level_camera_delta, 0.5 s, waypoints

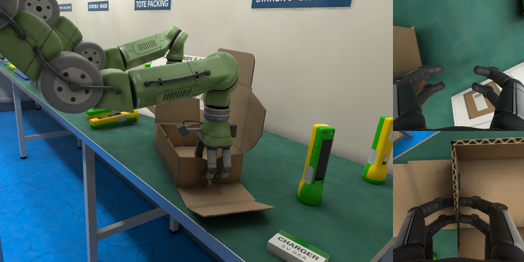R 59 330 660, 0 100 -1, -30 1 95, 0, tips 18 -8 129, 18 6 129, -18 7 130, -18 -7 130. L -64 274 1050, 3 99 -10, -30 10 95, 51, tips 18 33 132, 18 -34 133, -18 -34 133, -18 33 133. Base. Camera 355, 2 31 95, 100 -7 0

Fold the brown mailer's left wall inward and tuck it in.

R500500500500500500500t500505497i500491494m500490495r500510495 L524486426470500490506t500503504i500497504m500497504r500503504 B500500500
